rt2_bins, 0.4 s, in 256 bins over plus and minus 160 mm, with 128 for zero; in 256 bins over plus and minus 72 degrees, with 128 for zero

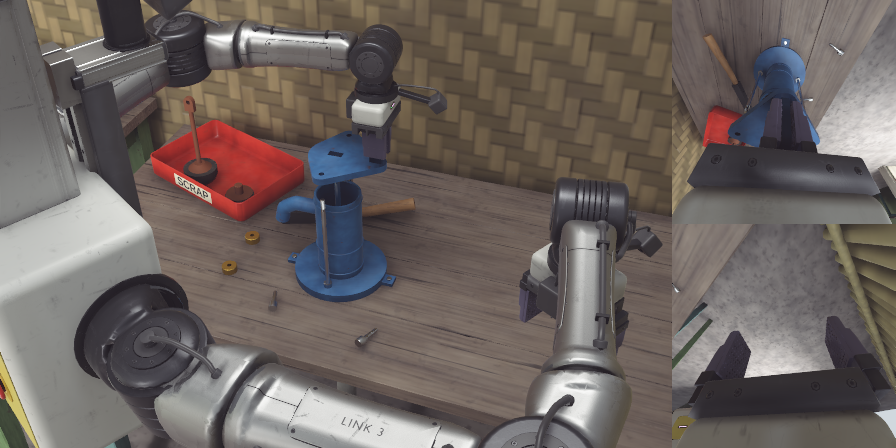R 460 -401 357, 0 0 -100, 0 -100 0, 94. L 605 117 298, 0 0 -100, -87 -50 0, 10. Base. Camera -169 -809 1083, 47 63 -62, 79 -62 -4

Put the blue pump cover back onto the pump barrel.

0 128 128 128 128 128 128 0 128 128 116 128 128 128 255 128 128 128
